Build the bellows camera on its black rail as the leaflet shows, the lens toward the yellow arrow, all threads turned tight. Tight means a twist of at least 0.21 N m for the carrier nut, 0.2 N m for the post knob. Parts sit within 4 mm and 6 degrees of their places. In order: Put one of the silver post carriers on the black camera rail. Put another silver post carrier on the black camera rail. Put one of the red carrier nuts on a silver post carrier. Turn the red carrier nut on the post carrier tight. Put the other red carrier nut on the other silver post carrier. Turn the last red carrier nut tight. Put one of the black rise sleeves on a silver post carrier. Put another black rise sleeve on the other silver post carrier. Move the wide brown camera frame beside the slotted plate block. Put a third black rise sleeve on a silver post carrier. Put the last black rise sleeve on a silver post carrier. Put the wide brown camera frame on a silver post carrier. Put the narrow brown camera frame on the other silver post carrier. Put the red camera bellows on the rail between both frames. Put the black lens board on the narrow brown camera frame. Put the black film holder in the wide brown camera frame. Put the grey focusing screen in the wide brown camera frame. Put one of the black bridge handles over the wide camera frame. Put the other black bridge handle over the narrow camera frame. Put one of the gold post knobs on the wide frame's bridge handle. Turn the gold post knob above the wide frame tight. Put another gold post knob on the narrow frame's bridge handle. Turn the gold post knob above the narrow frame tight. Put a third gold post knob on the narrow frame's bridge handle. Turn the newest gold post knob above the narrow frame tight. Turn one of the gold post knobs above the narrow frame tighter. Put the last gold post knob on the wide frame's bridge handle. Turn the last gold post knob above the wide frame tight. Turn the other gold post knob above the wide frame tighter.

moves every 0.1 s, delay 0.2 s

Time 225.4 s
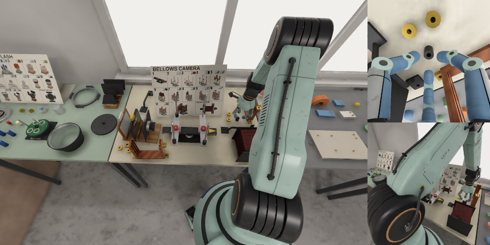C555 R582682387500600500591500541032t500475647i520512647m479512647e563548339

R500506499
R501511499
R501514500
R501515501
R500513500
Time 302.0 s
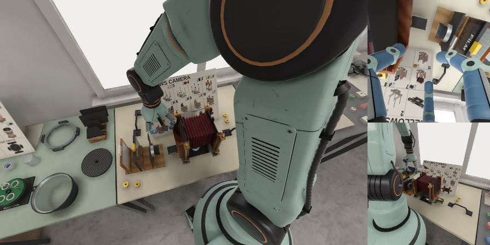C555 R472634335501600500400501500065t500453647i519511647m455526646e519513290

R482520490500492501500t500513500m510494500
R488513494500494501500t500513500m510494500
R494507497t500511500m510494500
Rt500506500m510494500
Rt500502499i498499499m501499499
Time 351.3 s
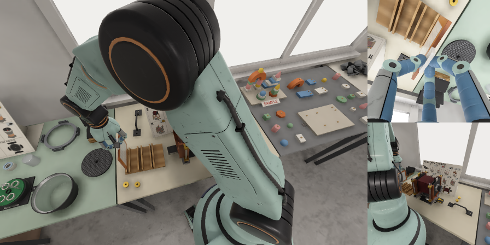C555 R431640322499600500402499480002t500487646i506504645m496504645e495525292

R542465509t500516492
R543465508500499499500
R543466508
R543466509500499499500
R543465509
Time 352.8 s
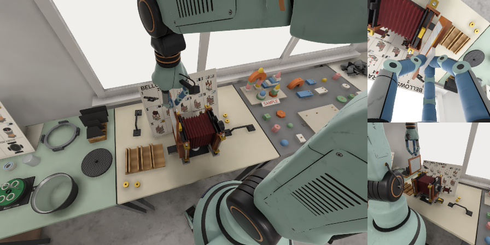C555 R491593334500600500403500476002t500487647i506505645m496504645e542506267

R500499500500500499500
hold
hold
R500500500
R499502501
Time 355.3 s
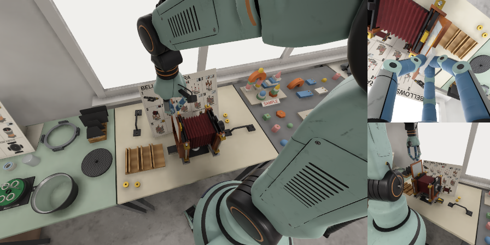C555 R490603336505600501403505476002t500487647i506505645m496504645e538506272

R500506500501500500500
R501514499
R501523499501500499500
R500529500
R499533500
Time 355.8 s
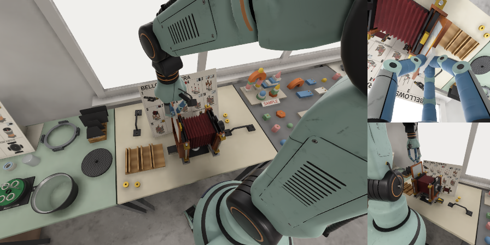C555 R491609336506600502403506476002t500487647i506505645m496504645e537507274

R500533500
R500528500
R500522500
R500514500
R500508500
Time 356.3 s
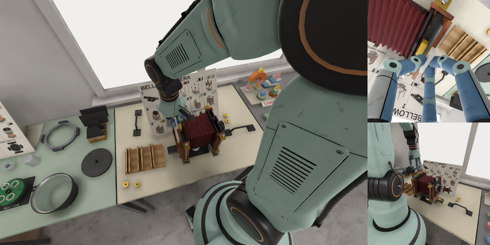C555 R491625336506600502403507476002t500487647i506505645m496504645e531508280

R500504500
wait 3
Rt500508496i492495495m508494495
Rt500499500i499500500m501500500
Rt500498500i502501500m498501500
Rt500497500i503502500m497502500
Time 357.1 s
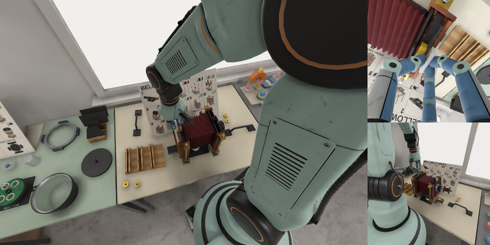C555 R491628336506600502403506476003t500487647i507505645m495505646e530509283

Rt500493500i507504500m491505500
Rt500495500i507504501m491504501
Ri506503501m492503501
Rt500501499
hold
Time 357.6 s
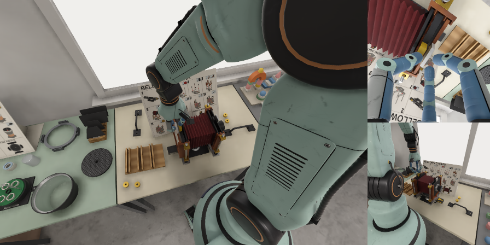C555 R491628336506600502403506476020t500480647i514509646m486509647e530509282

R500499500i501500500
Ri501500500
hold
hold
R501494500t500493500i506503500m494503499
R500488500
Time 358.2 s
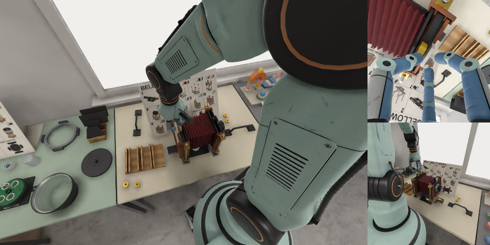C555 R491628336506600502403506476023t500481646i517510647m483510647e530509282

R499489500
R497494502
R491497507
R484499513500501501500
R470502523499502501500
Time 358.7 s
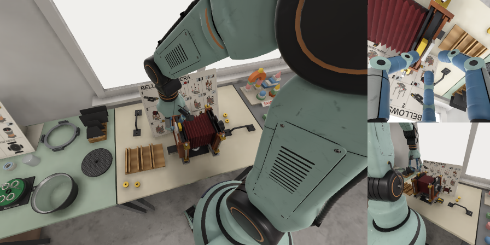C555 R490624337506600502403506476036t500474646i522513647m478513646e531508281

R457505533499503501500
R450507538500503502500
R450508538500503502500
R451508537500503502500
R450509538500503502500
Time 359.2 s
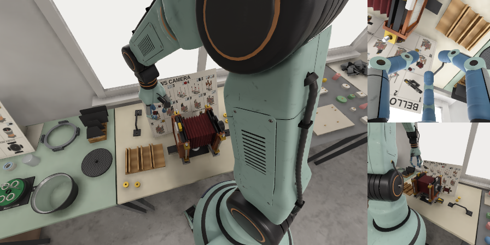C555 R470626352504600501402505480036t500474646i522513647m478513646e519515294

R450509538500504502500
R450509538501504503500
R450511538501503503500
R453513536501503502500
R465515527501502502500
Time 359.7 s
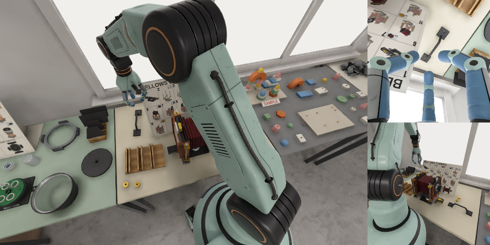C555 R440631374502600500401502487036t500474646i522513647m478513646e496539315

R479516517501501502500
R488516510
R492515506500501501500
R496509503
hold
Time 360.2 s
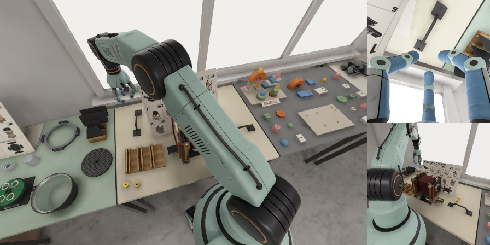C555 R428640383500600499401500489036t500474646i522513647m478513646e487556323

hold
R500500500
R500502500
R500509499
R501518499
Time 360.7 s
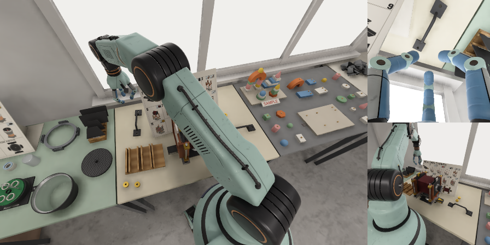C555 R428641384500600500401500490036t500474646i522513647m478513646e487556323

R501530499
R500540500
R499546500
R500546500
R500542500
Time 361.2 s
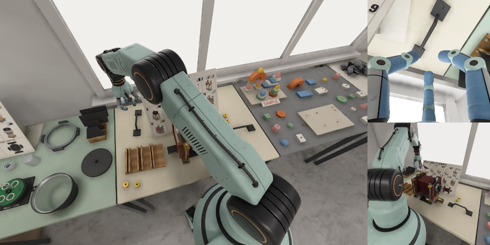C555 R428659383500600499401500490036t500474646i522513647m478513646e484563325

R500535500
R500525500
R500517500
R500508500
hold
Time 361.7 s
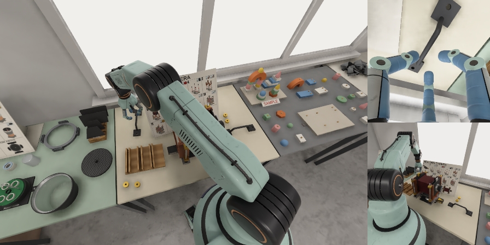C555 R428676383500600500401500490036t500474646i522513647m478513646e482572328

hold
R500504500
R500510500
R500515500
R500518500
R500518500
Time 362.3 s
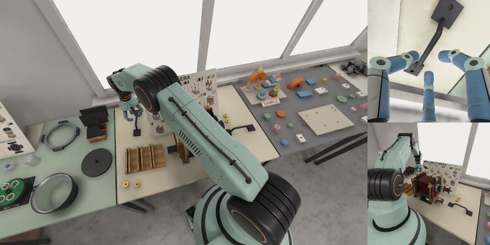C555 R428678383500600500401500490036t500474646i522513647m478513646e482574328

R500515500
R500512500
R500507500
R500503500
hold
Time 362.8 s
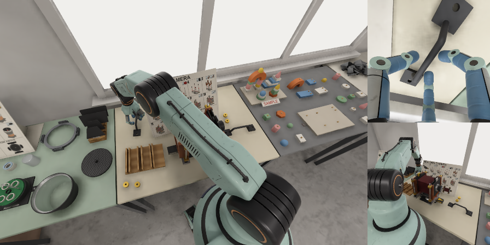C555 R428687383500600500401500490036t500474646i522513647m478513646e481580329

hold
Rt500505500i495497500m504498500
Rt500511500i490494500m509495500
Rt500511500i490494500m509495500
Rt500503500i498499499m502499500
Rt500504499i494497497m505497498
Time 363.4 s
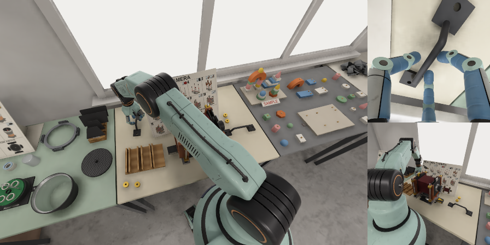C555 R428688383500600500401500490023t500482646i516509647m483510646e481580329

Rt500503500i497498500m503498500
hold
Rm502499501
Rt500504499i495498498m504497498
Rt500509496i490494494m510494494
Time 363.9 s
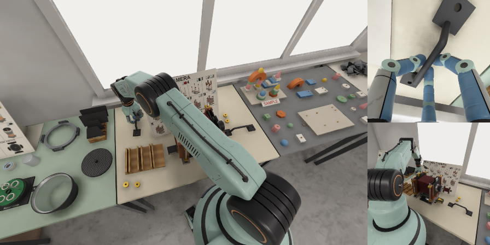C555 R428688383500600500401500490011t500487646i511506646m488507646e481580329

Rt500500501i501501501m500500501
R500500500
Rt500496501
hold
Rt500499500i501500500
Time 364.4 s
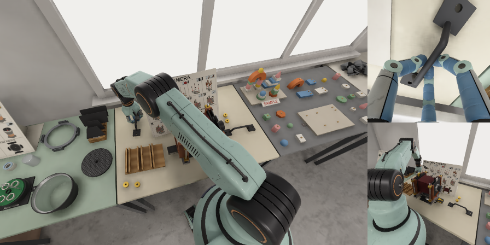C555 R428688383500600500401500490008t500488647i510506647m490506646e481580329

R500499500t500501500
R500490500
R500478500
R500463500
R500454499
R501448499
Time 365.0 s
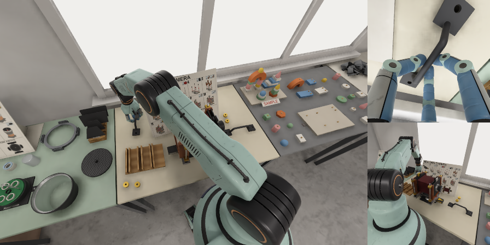C555 R428681383500600500401500490010t500487647i511507647m489506647e482574328

R501445500
R501444500
R501444499
R503446498t500502499
R507446496i499499499
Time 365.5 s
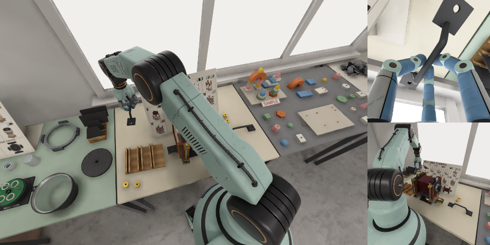C555 R428655383500600500401500490010t500487647i511507647m489506647e485560324

R511447492500499500500
R514448490
R518456488
R521467486499499499500m500499499
R528480480499498499500i500499500
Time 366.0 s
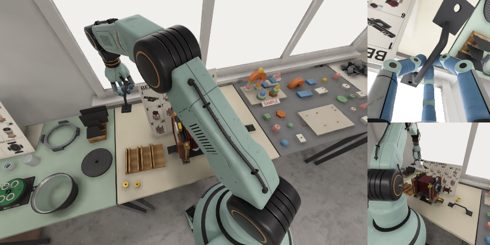C555 R433625380499600501401499489009t500487647i511506646m489507647e492544318

R535490475500498499500
R541496471500497500500
R545499469499497500500
R546502468499497499500
R545503469
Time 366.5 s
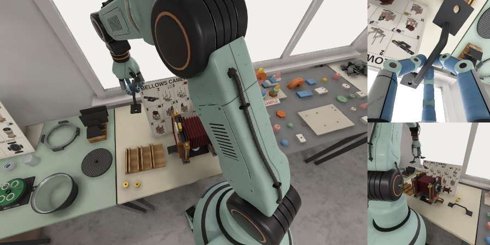C555 R449615368499600501401499485009t500487647i511506647m489506646e506526306

R545503469499498499500
R546503468499497499500
R546504468500497499500
R545504469500497499500m500499501
R539503472
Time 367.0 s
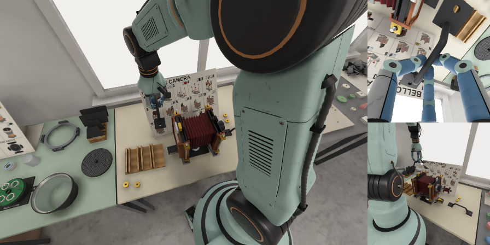C555 R477617349499600500402499480009t500487647i511506647m489506646e527511287

R533503477499498499500
R523504484
R516503490499499499500
R507501495
Rm500500499
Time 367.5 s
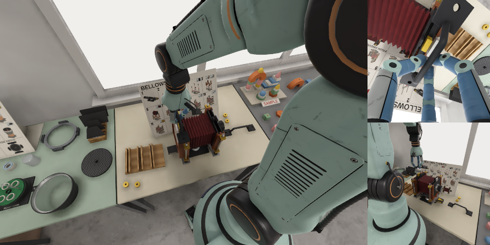C555 R495619337500600500403500476010t500487647i511506647m489506647e536507276

R500500500t500502499
hold
Ri499499500
Rt500502500
hold
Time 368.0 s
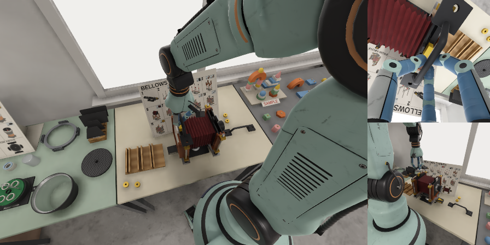C555 R496619336500600499403500476009t500488646i511506647m489507647e536507276

Rm500499500
hold
hold
R500501502499501501500
R501502505497502502500
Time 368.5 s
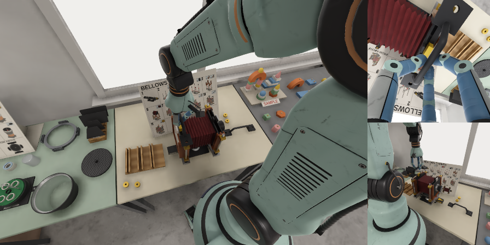C555 R496619336500600499403500476009t500488647i511506647m489507647e536507276

R502504505m500498499
R501506502t500501498
R500505500499500500500
R500503500i500498499
R500502501
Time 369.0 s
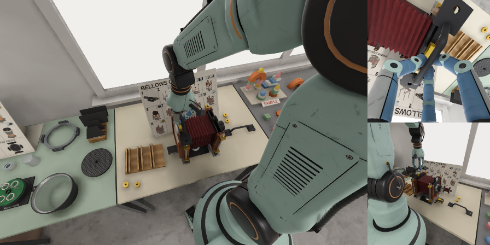C555 R496621337498600496403498478009t500487646i511506647m489506646e534508279

R500501500t500502500
Rt500501500i498499499m501500500
Rt500504498i493496497m506497497
Rt500507496i489494494m510495495
R500500500i491495495
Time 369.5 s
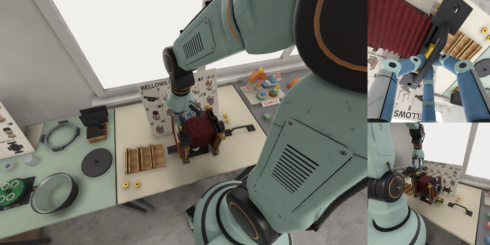C555 R496622337498600496403497478009t500487646i510506646m489506646e534508279

R499501500500500499500t500504498i495497497m505497497
R499503500500500497500t500503499i496498498m503498498
R499503500500500497500t500502500m503499499
R499503500i497499499m502499499
R499504500i498499499
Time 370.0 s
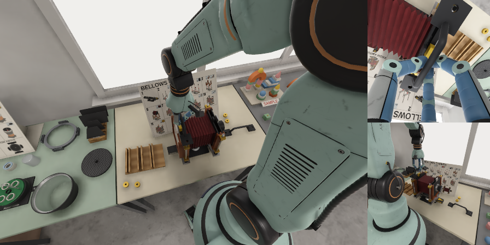C555 R496623337500600496402499478000t500490645i506503644m493503644e533508280

R500505500t500501500i499499500m501500500
R500505500i499500500m500500501
R500505500t500499500i500500501
R500505500
R500505500
